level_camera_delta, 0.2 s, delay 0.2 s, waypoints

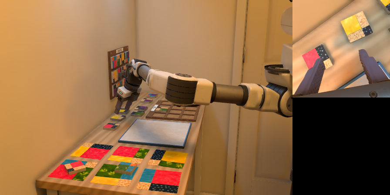R -114 409 1295, -35 90 27, 61 0 80, 61. Base. Camera 1283, 0 26 96, 100 1 0

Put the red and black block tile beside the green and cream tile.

R456506456500467501500 B500500500
